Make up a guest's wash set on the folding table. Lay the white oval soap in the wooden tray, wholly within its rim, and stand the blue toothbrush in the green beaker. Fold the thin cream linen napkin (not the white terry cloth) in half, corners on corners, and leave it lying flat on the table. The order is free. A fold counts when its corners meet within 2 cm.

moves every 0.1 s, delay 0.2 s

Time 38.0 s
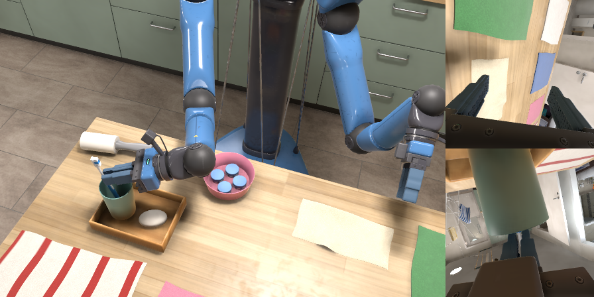C550 R433707405403525496502492400009e486721482 L609708392477564426474423441094e608741469

R500500500500500500525
hold
hold
R500499501
hold
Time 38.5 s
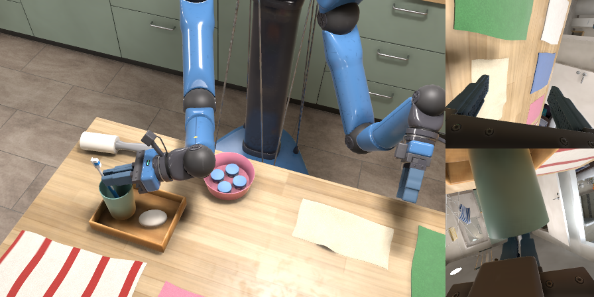C550 R433708405403525496502492400011e486721482 L609708392477564426474423441094e608741469

hold
R503498500
R510496500
R519492501500500500509
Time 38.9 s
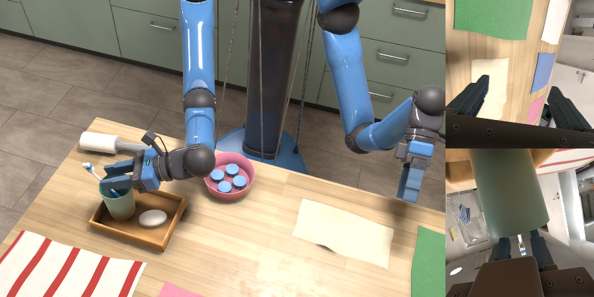C550 R433707405403525496502492400034e486721482 L609708392477564426474423441094e608741469

R528488502
R536482502500500500528
R540476502
R541471502500500501540
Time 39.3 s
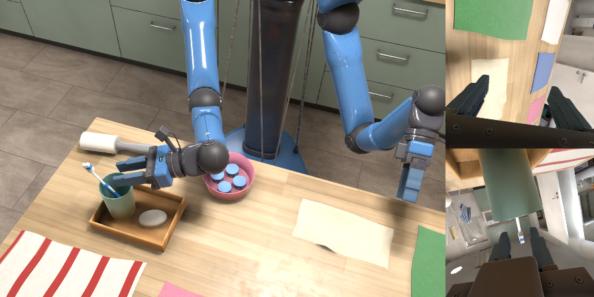C550 R443703405403525496502492400034e490720481 L609708392477564426474423441094e608741469

R542469502500500500539
R537472502500500500535
R527479502
R515488501
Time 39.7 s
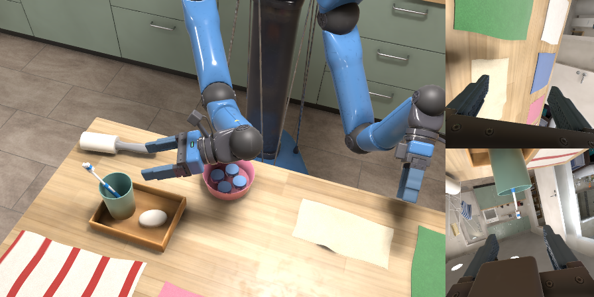C550 R461691406403525496503492400081e500713479 L609708392477564426474423441094e608741469

R506495500
hold
hold
hold
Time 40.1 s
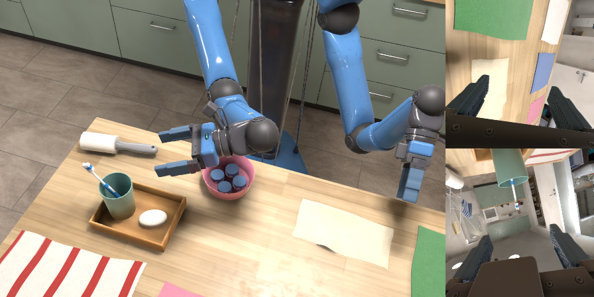C550 R467686406403524496502492400094e505708478 L609708392477564426474423441094e608741469

hold
hold
hold
hold
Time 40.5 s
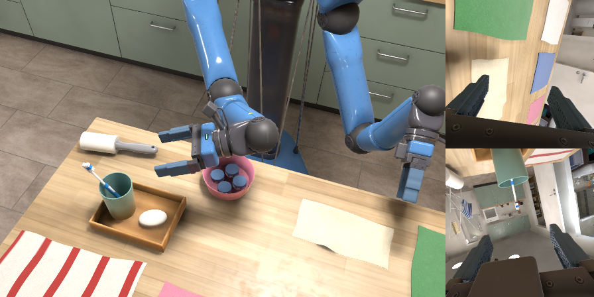C550 R467686406403524496502492400094e505708478 L609708392477564426474423441094e608741469

hold
hold
hold
hold
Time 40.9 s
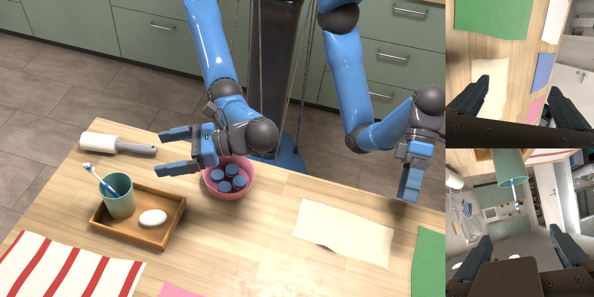C550 R467686406403524496502492400094e505708478 L609708392477564426474423441094e608741469

done
